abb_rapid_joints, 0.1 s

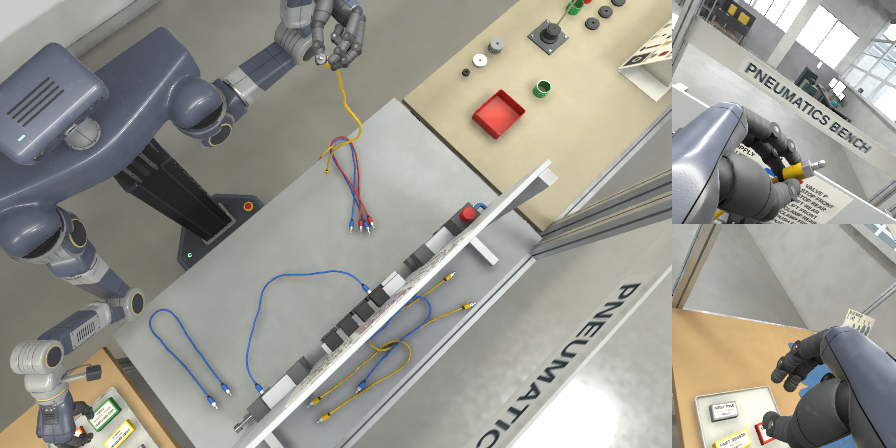R joints 31 31 9 124 -3 -101 -2, 414 -458 1151, 22 -17 -96, 73 -62 28, 27, tips 15 26 125, 24 68 126, 6 68 125, -10 40 66, -22 39 60. L joints 92 96 -8 79 115 -91 68, 311 397 1600, 50 -84 -23, -87 -48 -14, 8, tips 14 -36 124, 25 -59 126, 5 -58 125, -10 -43 56, -22 -42 50. Torso joints 689. Base. Camera 630 126 2173, -18 16 -97, 67 74 0
T_ROB_R: MoveAbsJ [30.9,30.6,8.9,123.6,-3.3,-100.5,-2.4], vmax, fine, tool0;
T_ROB_R: g_MoveTo 26.9;
T_ROB_R: Set_thumb [14.7,26.1,124.6];
T_ROB_R: Set_index [24.0,68.0,125.5];
T_ROB_R: Set_middle [6.2,67.9,125.4];
T_ROB_R: Set_ring [-9.9,39.9,66.1];
T_ROB_R: Set_little [-21.5,39.4,59.8];
T_ROB_L: MoveAbsJ [91.9,96.0,-7.7,78.9,114.9,-91.0,67.7], vmax, fine, tool0;
T_ROB_L: g_MoveTo 7.7;
T_ROB_L: Set_thumb [13.8,-35.6,123.7];
T_ROB_L: Set_index [25.3,-58.6,125.5];
T_ROB_L: Set_middle [5.1,-58.1,124.8];
T_ROB_L: Set_ring [-10.4,-43.2,55.6];
T_ROB_L: Set_little [-21.9,-41.9,50.4];
Set_torso [688.9];
Set_base [0.0,0.0,0.0];

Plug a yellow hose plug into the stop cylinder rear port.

T_ROB_L: g_MoveTo 0.0;
T_ROB_L: Set_thumb [17.6,-59.7,113.7];
T_ROB_L: Set_index [21.7,-44.5,119.9];
T_ROB_L: Set_middle [5.0,-46.5,118.9];
